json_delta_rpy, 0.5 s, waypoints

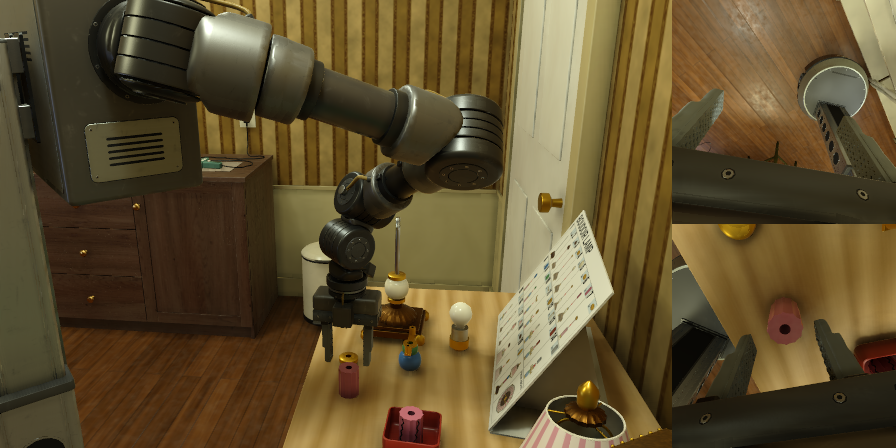R 362 -198 836, 0 0 -100, 65 -76 0, 57. L 332 477 1273, 0 0 -100, 0 -100 0, 110. Base. Camera -174 -912 1364, 56 77 -31, 81 -59 -1

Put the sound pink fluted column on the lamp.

{"right": {"position": {"x": 1.8, "y": -0.6, "z": -21.7}}, "left": {"position": {"x": 0.0, "y": 0.1, "z": -0.1}}}
